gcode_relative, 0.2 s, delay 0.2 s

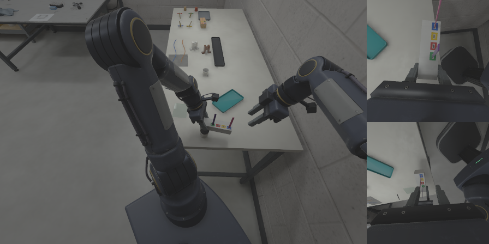R 396 222 262, -28 27 -92, -70 -71 0, 40. L 313 360 118, 30 -31 -90, -71 -70 0, 45. Camera 10 64 719, 30 49 -82, 85 -52 0

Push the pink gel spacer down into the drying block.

T1 G91 G1 X0.1 Y-1.3 Z0.6
T2 G91 G1 X0.0 Y0.0 Z0.0 A0.0 B0.0 C0.0 S35.0
